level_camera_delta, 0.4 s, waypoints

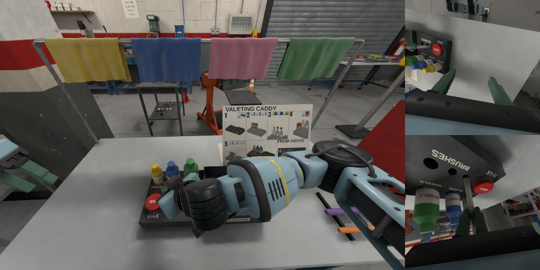R -109 394 230, -57 65 51, -67 0 -75, 12. L -426 314 200, 36 93 3, -93 36 -5, 75. Base. Camera 1336, 0 62 79, 100 0 0

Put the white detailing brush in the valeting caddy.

R500510500500502500496 B500501500
